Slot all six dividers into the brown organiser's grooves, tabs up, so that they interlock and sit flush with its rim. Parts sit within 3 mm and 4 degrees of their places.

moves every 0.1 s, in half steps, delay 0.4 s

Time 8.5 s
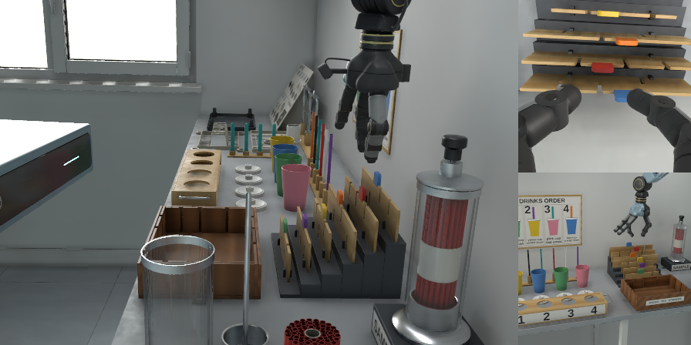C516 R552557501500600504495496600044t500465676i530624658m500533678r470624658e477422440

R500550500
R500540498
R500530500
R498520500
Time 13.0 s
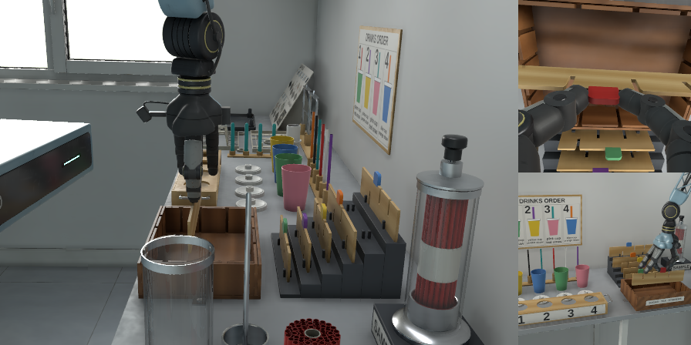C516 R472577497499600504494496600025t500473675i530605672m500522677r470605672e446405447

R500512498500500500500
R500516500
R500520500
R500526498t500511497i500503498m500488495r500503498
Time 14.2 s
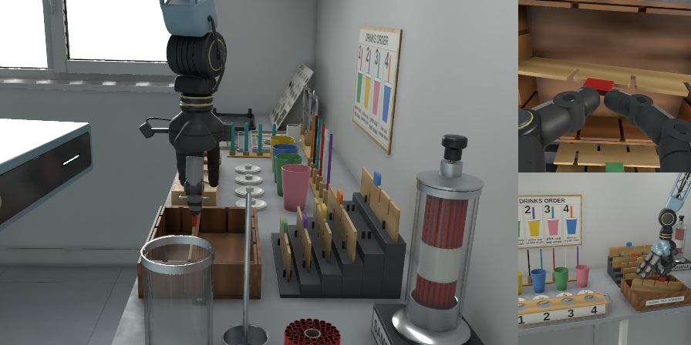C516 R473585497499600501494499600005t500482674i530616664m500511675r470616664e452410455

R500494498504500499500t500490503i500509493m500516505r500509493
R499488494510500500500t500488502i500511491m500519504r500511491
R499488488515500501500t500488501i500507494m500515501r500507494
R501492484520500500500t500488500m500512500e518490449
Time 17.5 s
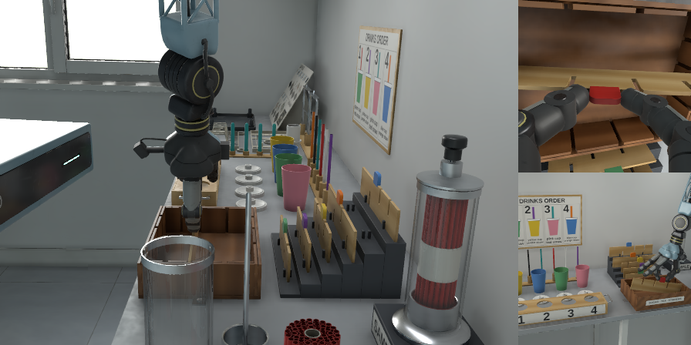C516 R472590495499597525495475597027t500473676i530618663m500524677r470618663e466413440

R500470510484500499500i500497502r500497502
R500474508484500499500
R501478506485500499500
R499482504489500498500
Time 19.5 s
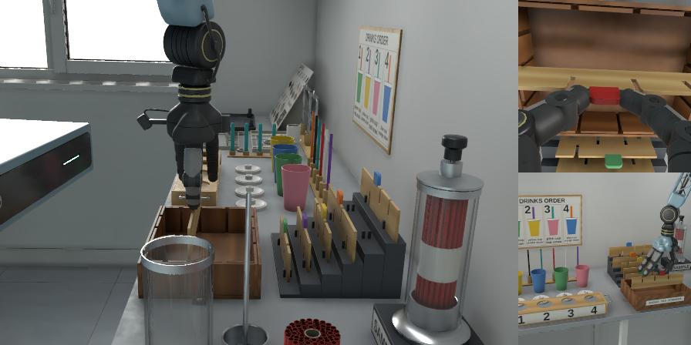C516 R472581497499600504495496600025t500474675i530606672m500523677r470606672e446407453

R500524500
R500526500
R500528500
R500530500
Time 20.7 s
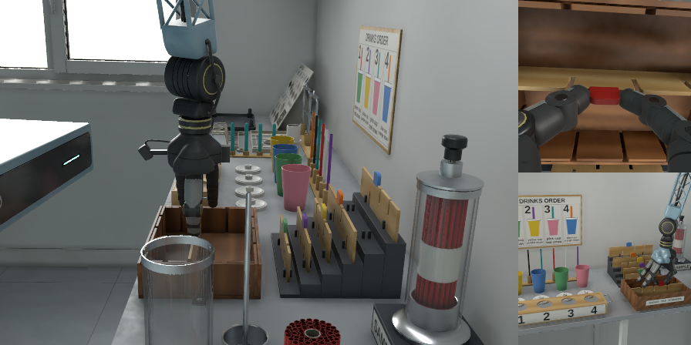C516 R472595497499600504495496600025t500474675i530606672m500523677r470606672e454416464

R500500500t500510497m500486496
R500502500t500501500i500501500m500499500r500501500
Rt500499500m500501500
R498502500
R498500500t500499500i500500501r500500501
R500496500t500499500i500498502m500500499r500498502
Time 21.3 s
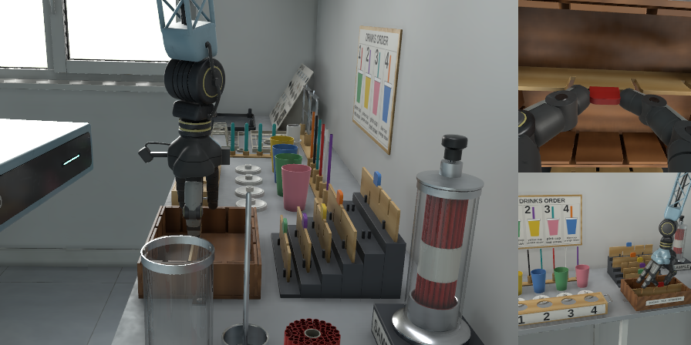C516 R472596497499600504495496600026t500474675i530606672m500524678r470606672e455416465

R500490500t500495500i500501500m500504500r500501500
R502482500t500490500i500511492m500510500r500511492
R510472500t500488500m500512500
R525464501i500515488m500509500r500515488
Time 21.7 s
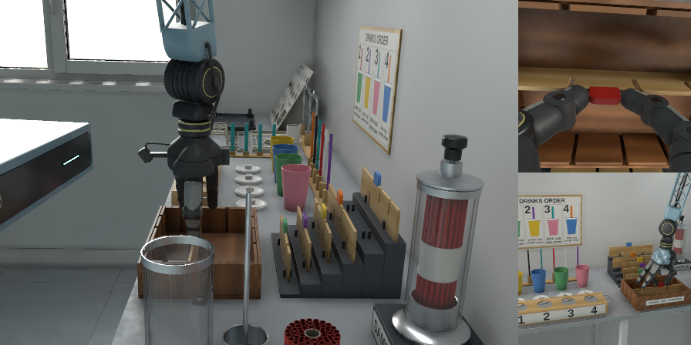C516 R472596497499600504495496600030t500472676i530606671m500526678r470606671e455416465

R551462501i500513489r500513489
R574468502
R597476506e531506475
R612482507t500499500i500508494r500508494
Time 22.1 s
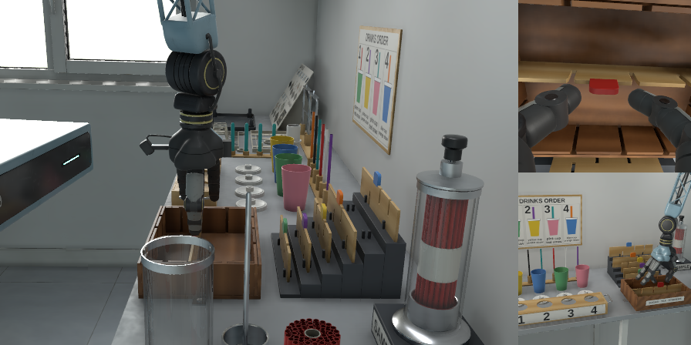C516 R473592497499600504495496600049t500463676i530610669m500536678r470610669e453414462

R620486507
R622486506i500505496r500505496
R620484507502500498500i500503497r500503497
R616484508i500502498r500502498
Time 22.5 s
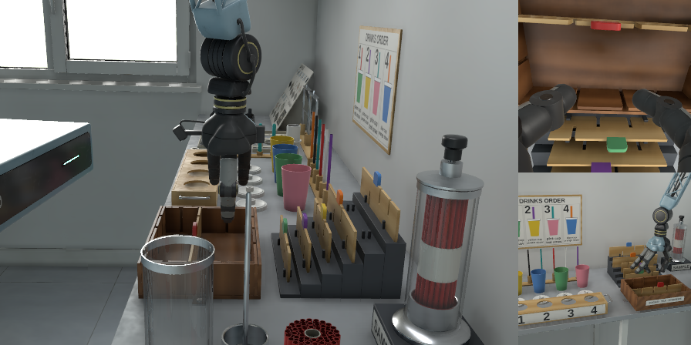C516 R491585499499600504495496600055t500459676i530617664m500538678r470617664e457413455

R603486504
R585488504
R558492502
R533496503
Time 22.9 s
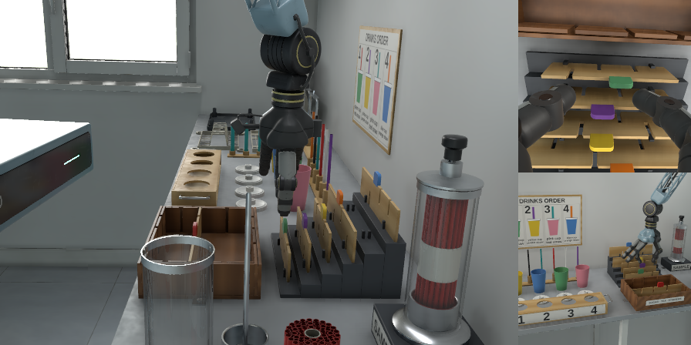C516 R517582500499600504495496600056t500459676i530623658m500538678r470623658e468418451

R515498501
hold
hold
R500500500
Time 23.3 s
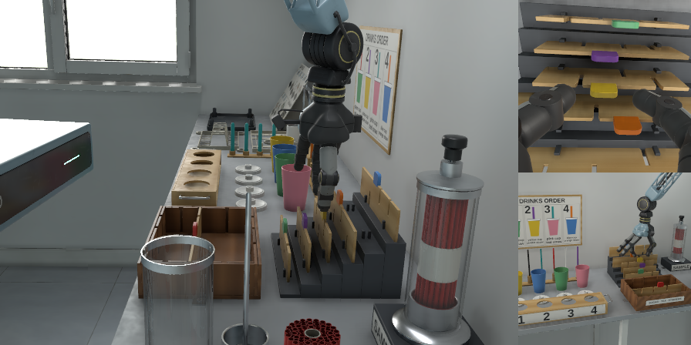C516 R533580501499600504495496600056t500459676i530625657m500538678r470625657e476423449

hold
hold
R500508500t500502500m500498500
R500518500t500506500m500494500
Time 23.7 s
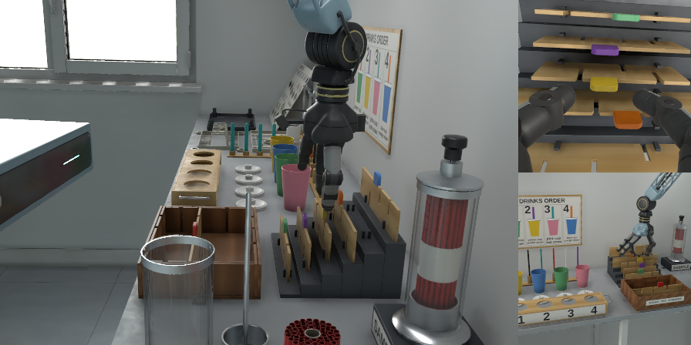C516 R534579502500600504495496600056t500459676i530625657m500538678r470625657e476423449

R500528500t500509500m500491500
R498530498t500511500m500489500
R498522498t500512500m500489500
R500512500t500512500m500489500
Rt500502499i500499501m500497499r500499501
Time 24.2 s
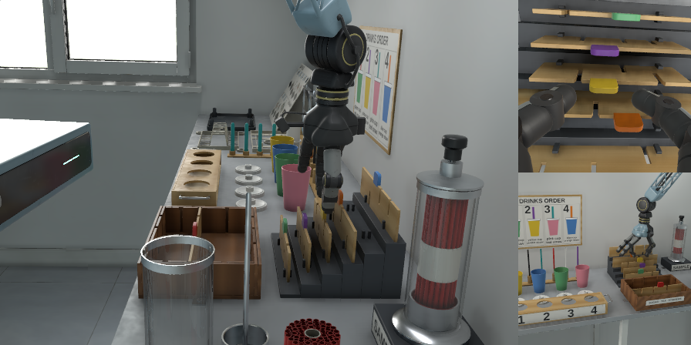C516 R534581502500600504495496600052t500461676i530625657m500536678r470625657e477425449

R500498500t500506498i500495504m500488496r500495504
R500486500t500513495i500493506m500477491r500493506
R500470500t500518493i500492506m500473488r500492506e481484498
R500444498500498500500i500492506m500475489r500492506
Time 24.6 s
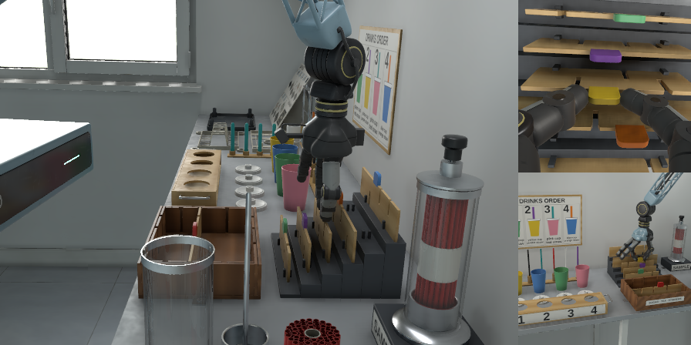C516 R534586502500600504495496600028t500473676i530625657m500525678r470625657e480427451

R498424498500494500500t500519493i500492506m500473489r500492506
R489426496500482500500i500492505r500492505
R478444494500468500500i500492505r500492505
R457470491500452500500i500492505r500492505
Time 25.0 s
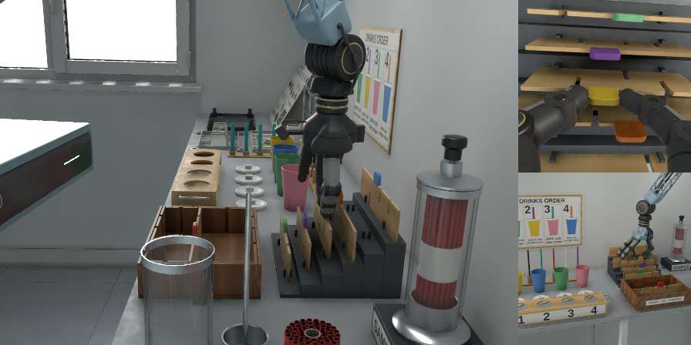C516 R534583502500600504495496600026t500473675i530618662m500522677r470618662e478425450

R437488485498438500500i500492505r500492505
R418496479498428500500i500492504r500492504
R403500476498422502500i500492504r500492504
R395500476500420502500
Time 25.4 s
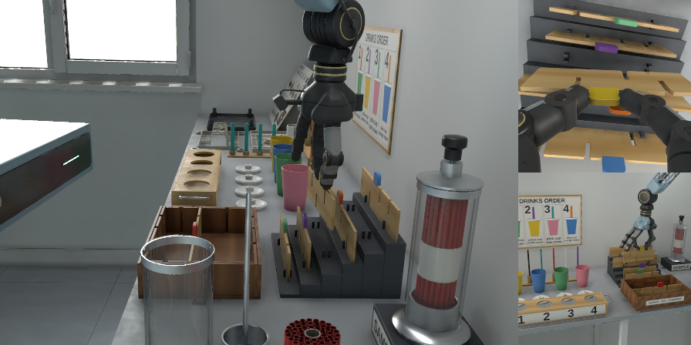C516 R532569501500600504481496598025t500474675i530608669m500523677r470608669e471418444

R395502476500422502500
R395508476498422500500
R399518477498424500500
R409534479500434502500
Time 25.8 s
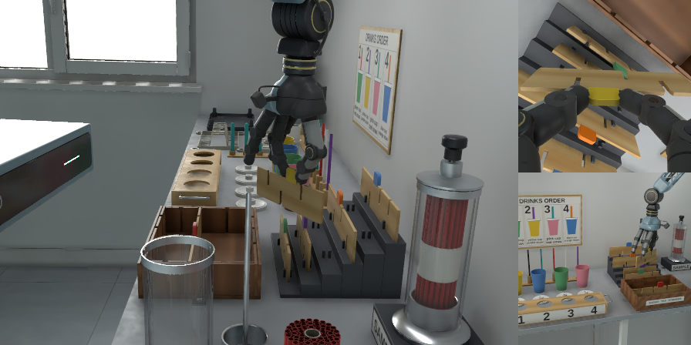C516 R515567497498600503435497576025t500474675i530599674m500523677r470599674e465412437

R426544481500446502500
R450538488498462502500
R470524494498476502500e507506515
R485512497e502502510
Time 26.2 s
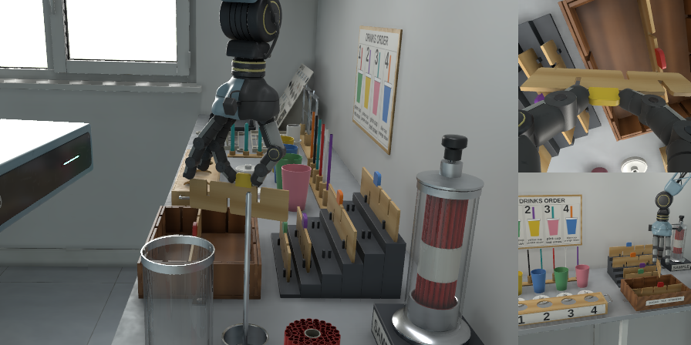C516 R492569492497600501404497526025t500474675i530596676m500523677r470596676e459407432

hold
hold
hold
R498506498
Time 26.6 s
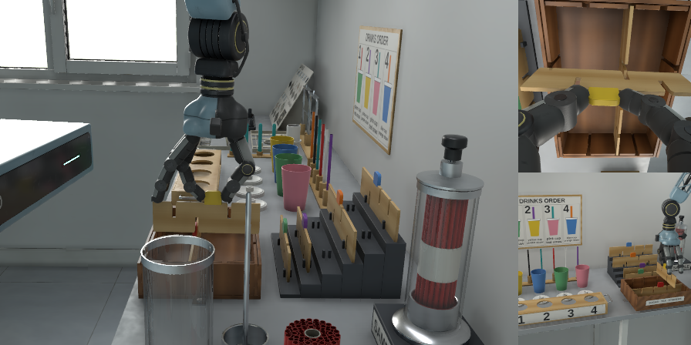C516 R481577489496600499400496495025t500474675i530596676m500523677r470596676e460408434

R498512498
R498514498
R500512500502500498500
R500510500
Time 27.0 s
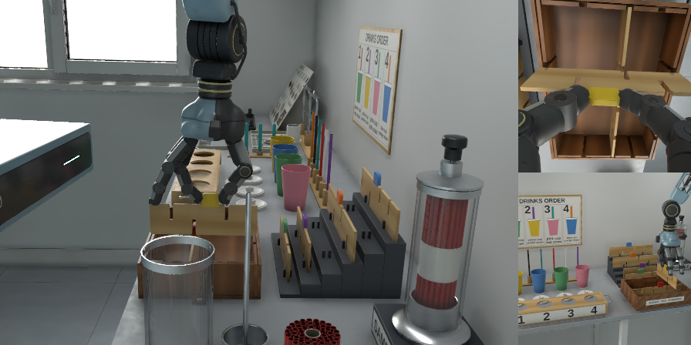C516 R480578488496600499400496495025t500474675i530596676m500523677r470596676e460409434

R498508500500500500500
R500510500
R500512498
R500514498
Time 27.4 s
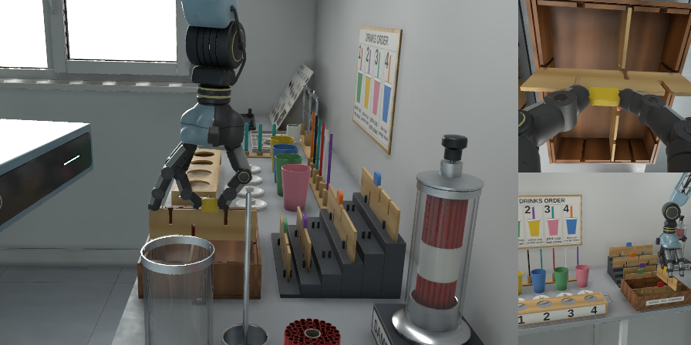C516 R480580488497600500400497495025t500474675i530596676m500523677r470596676e462410436

R500518500
R500524500
R500528500
R500530500
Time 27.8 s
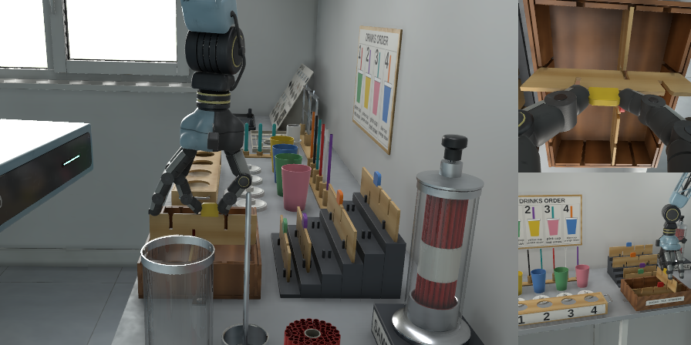C516 R480583488497600500400497495025t500474675i530596676m500523677r470596676e463411438

R500530500
R500530498
R498526500
R500520500
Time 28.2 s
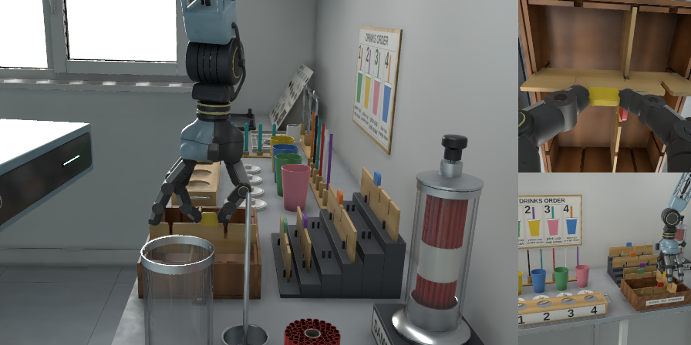C516 R480588488496600500400496495025t500474675i530596676m500523677r470596676e466414441

R500514500
R500508498
hold
hold
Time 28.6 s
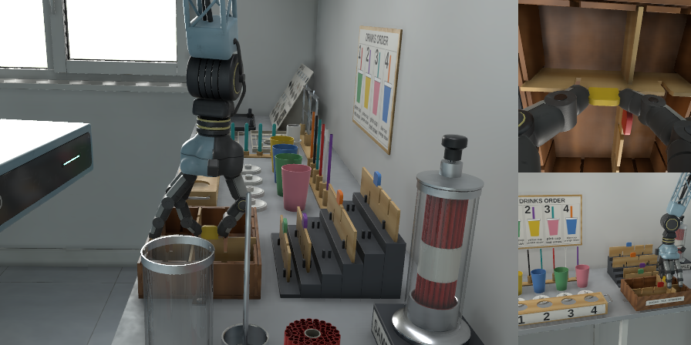C516 R480594488496600500400496495025t500474675i530596676m500523677r470596676e470418447

hold
R500500500t500510497m500486495
R500502500t500501500m500499500
Rt500499500m500501500
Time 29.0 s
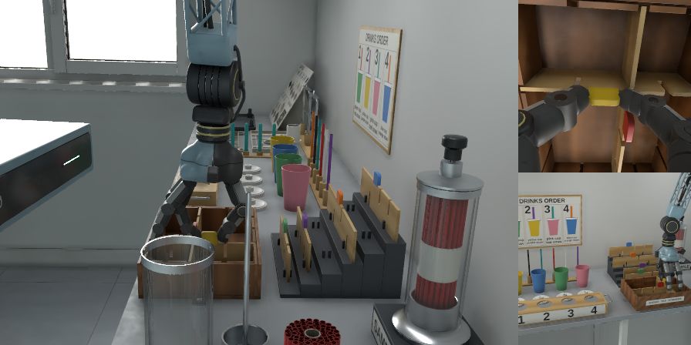C516 R480596488497600500400497495025t500474675i530596676m500523677r470596676e471419449

R500502500
R500500500t500499500
R500496500t500499500m500500499
R500488500t500495500i500502499m500504500r500502499
R500482500t500490500i500515492m500511500r500515492
R502470500t500487500i500517491m500513501r500517491
R508458500t500491500i500516490r500516490
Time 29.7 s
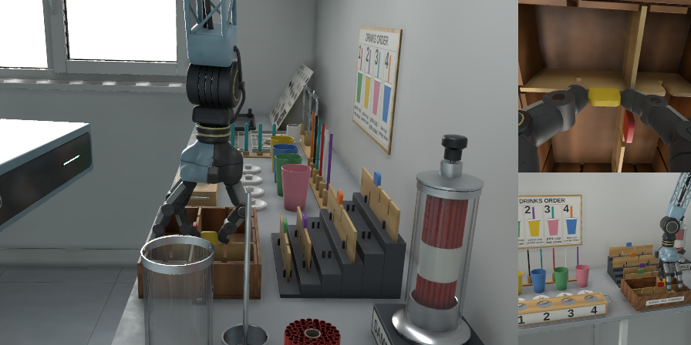C516 R480597488497600500400497495030t500472675i530596676m500525678r470596676e471419449

R526454505500506500500i500514489r500514490
R548456512500516500500i500512491r500512491
R576462520500530500500r500508493
R598466526500544502500i500504497
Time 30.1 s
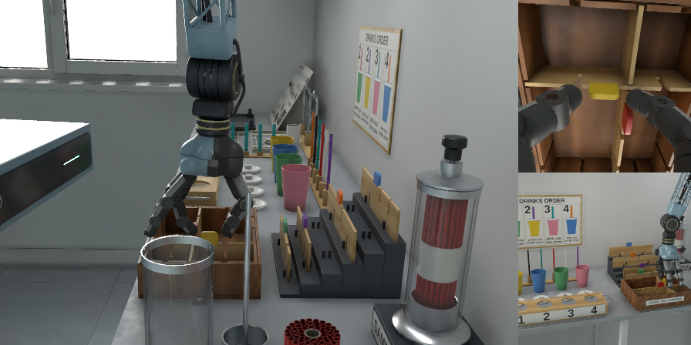C516 R480593488497600500400497495047t500463676i530608670m500534678r470608670e469417445

R611470529500556502500i500501499r500504497
R619470530500566500500r500503497
R619470530500572498500r500504497e516516519
R619468530502572498500i500501499e516518525
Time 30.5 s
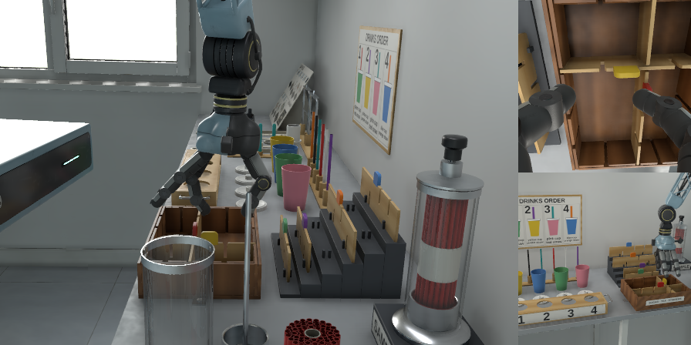C516 R490583491497600500400497507056t500459676i530623658m500539678r470622660e468414438

R619468532502572498500
R621468531500572498500
R619468532500570498500
R615470530502568498500
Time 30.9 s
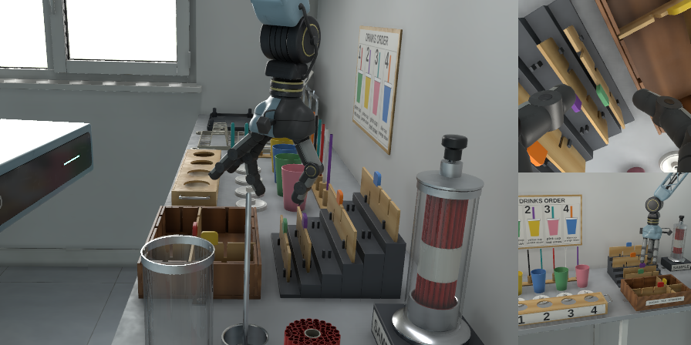C516 R515576498496600502415496552056t500459676i530624658m500539678r470624658e473418438

R600472526502560498500
R582476521500550498500
R557486516500534498500
R535496509500520498500
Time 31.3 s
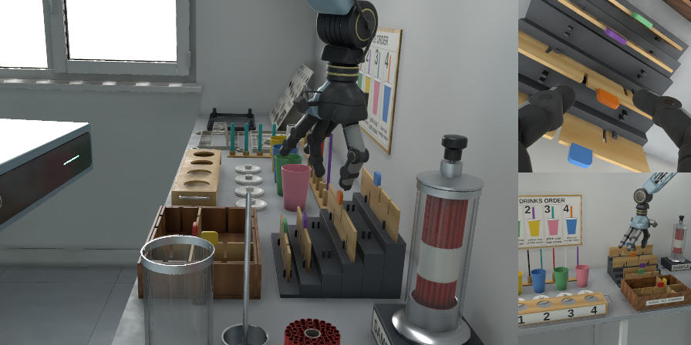C516 R541569505498600503454496589056t500459676i530625657m500539678r470624658e478423444

R515498503502508498500
hold
R500500498
R500500500500500500500
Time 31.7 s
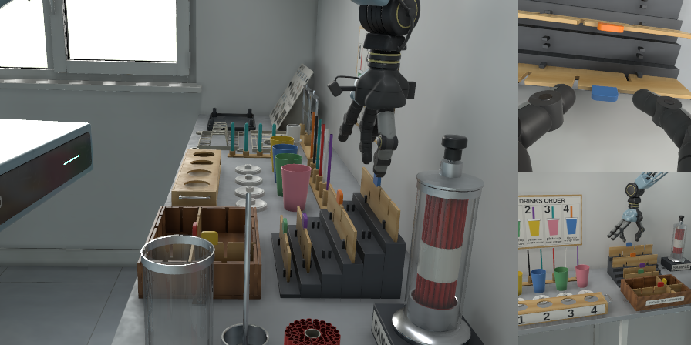C516 R559565510499600504491496599056t500459676i530625657m500539678r470624658e483430450

hold
hold
R500510498t500501500m500498500
R500520498t500505500m500495500
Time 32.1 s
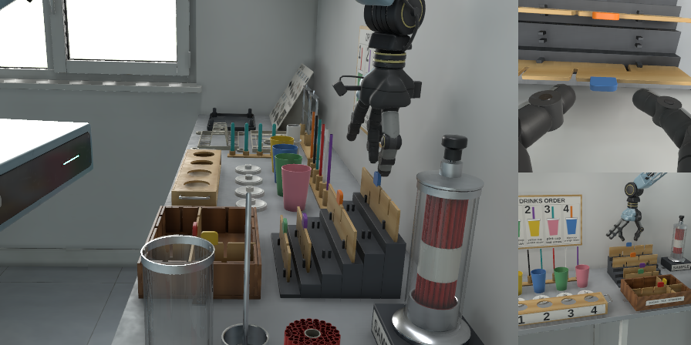C516 R561564510500600504494496600056t500459676i530625657m500539678r470624658e483431451

R502528498t500508500m500491500
R500528500t500511500m500490500
R500522500t500512500m500489500
R500512500t500512500m500489500
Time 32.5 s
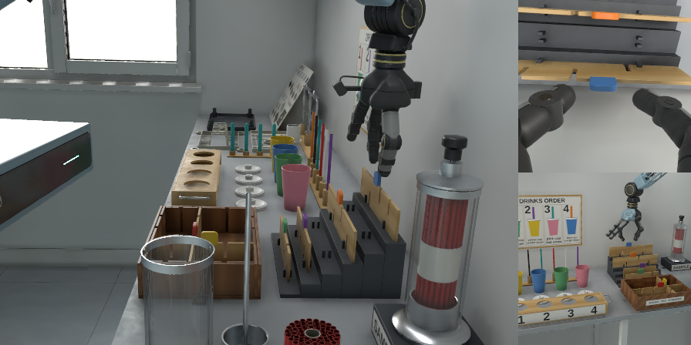C516 R561565510500600504495496600056t500459676i530625657m500538678r470624658e484431451

Rt500501500m500498500
Rt500504499i500498502m500491497r500499500
R498488500t500511496i500493506m500480492r500496503
R498472500t500518493m500471488r500493506
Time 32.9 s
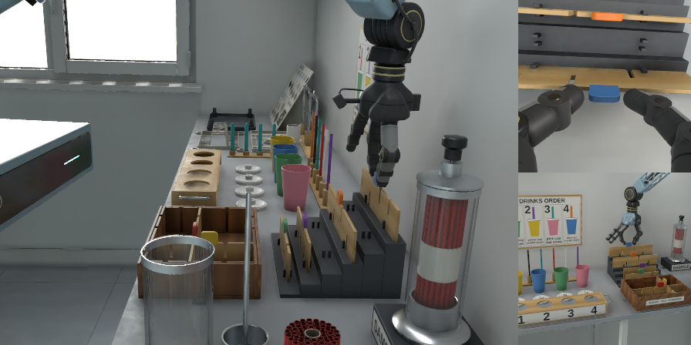C516 R561571510500600504494496600035t500469676i530625657m500528678r470624658e486434452

R498448498500502500500t500518493i500492506m500474489r500493505
R495432497500506500500t500519493i500492506m500473489r500494504
R483440498500520500500i500492506r500495503
R470460494500536500500i500492505r500492505
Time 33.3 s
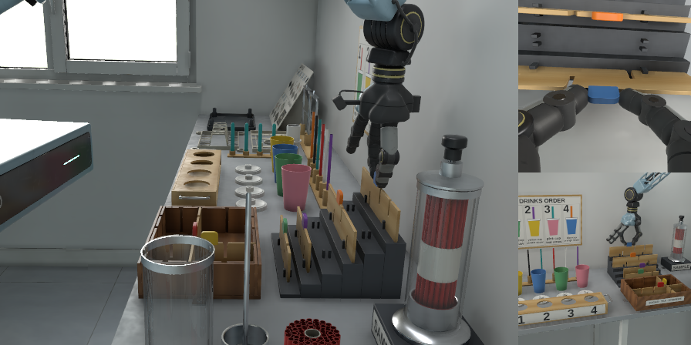C516 R561571510500600504494496600027t500472676i530622659m500523677r470619662e486433452

R454482494500554500500i500492505r500492505
R441494492500570502500i500492505r500492505e442464525
R432498490500580502500i500492505r500494503e436464528
R428500489498584500500
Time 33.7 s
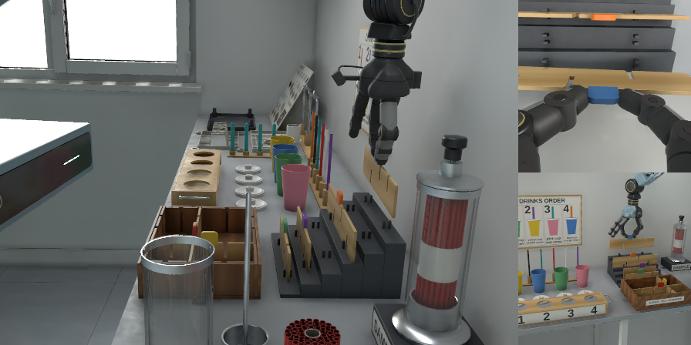C516 R559559510500600504501496600025t500473675i530612667m500522677r470611668e480427450

R428500487498586500500
R428498489500586500500i500498501r500497501
R430498490500584500500r500496502
R430500490500582502500
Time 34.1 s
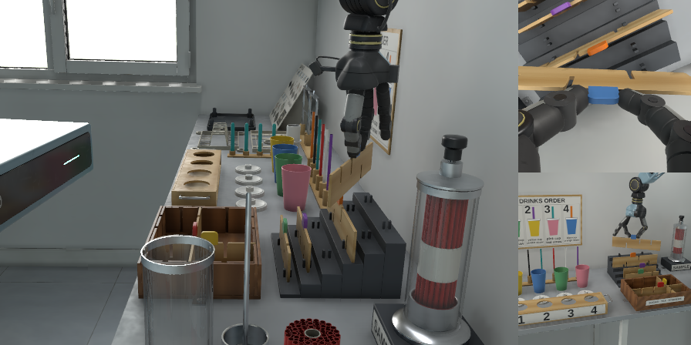C516 R548556508502600504549495587025t500473675i530603673m500522677r470602674e468419454

R432500490500582502500
R434498488498582500500
R432500488498580500500
R432506490500580500500
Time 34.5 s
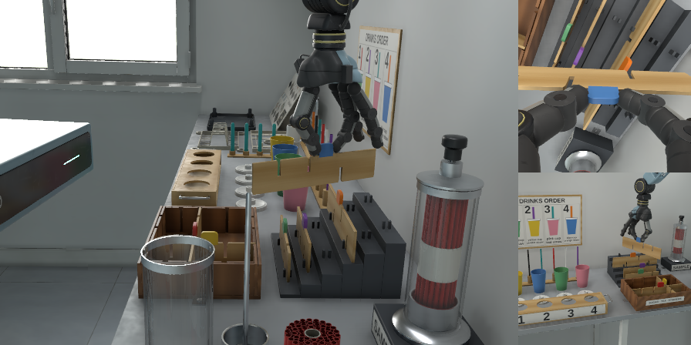C516 R532556506504600502591495540025t500473675i530599675m500522677r470597675e454412458

R432514490500582502500
R430522490500584502500
R430530490498586500500
R428540489498586500500e457506538
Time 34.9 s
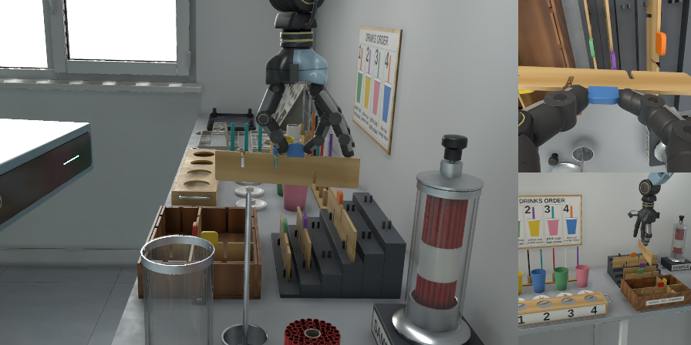C516 R518556503504600500598496480025t500473675i530599675m500522677r470596676e442408461

R430548488500584500500e462510541
R439550491500574500500
R449548493500562500500
R466544493500542500500
